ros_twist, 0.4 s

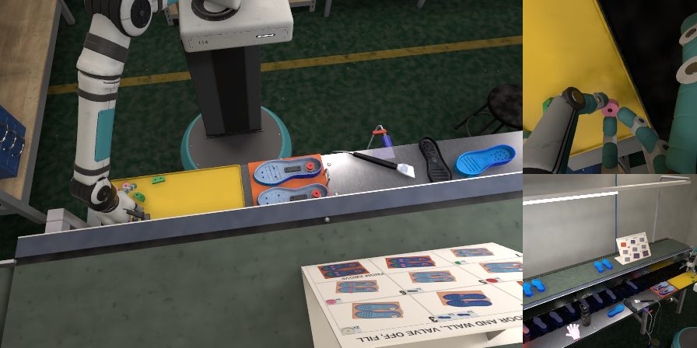R 585 -348 44, 1 0 -100, 17 -99 0, 18, tips 0 -17 147, 105 -34 135, 10 14 146, -10 14 147, -105 -34 136. Base. Camera 962 6 1035, -43 6 -90, 14 99 0

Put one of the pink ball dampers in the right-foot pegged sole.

twist: {linear: {x: -0.059, y: 0.209, z: 0.083}, angular: {x: 0.00, y: 0.00, z: 0.00}}
gripper: {position: 0.003}
thumb: {thumb_x: 0.000, thumb_y: 0.000, thumb_z: 0.000}
index: {index_x: -0.012, index_y: 0.004, index_z: 0.007}
middle: {middle_x: 0.000, middle_y: 0.000, middle_z: 0.000}
ring: {ring_x: 0.000, ring_y: 0.000, ring_z: 0.000}
little: {little_x: 0.009, little_y: 0.003, little_z: 0.005}
cmd_vel: {linear: {x: 0.000, y: 0.000}, angular: {z: 0.000}}
